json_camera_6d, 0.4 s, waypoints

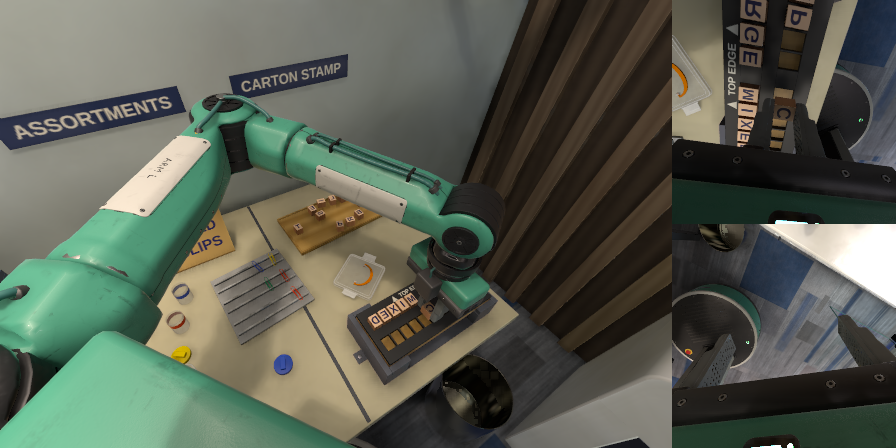R 600 182 180, 0 70 71, 93 26 -26, 110. L 162 143 503, 1 71 71, 50 61 -62, 21. Base. Head 22 45. Camera 564, 0 -70 -71
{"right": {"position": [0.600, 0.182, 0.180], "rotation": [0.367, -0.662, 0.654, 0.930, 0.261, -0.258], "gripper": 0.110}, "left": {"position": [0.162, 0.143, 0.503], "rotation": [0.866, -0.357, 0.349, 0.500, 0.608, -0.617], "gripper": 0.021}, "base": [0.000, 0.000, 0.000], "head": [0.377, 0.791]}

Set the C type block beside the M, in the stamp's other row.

{"right": {"position": [0.600, 0.182, 0.180], "rotation": [0.367, -0.663, 0.652, 0.930, 0.261, -0.258], "gripper": 0.110}, "left": {"position": [0.162, 0.149, 0.509], "rotation": [0.867, -0.357, 0.349, 0.499, 0.609, -0.617], "gripper": 0.000}, "base": [0.000, 0.000, -0.001], "head": [0.374, 0.792]}
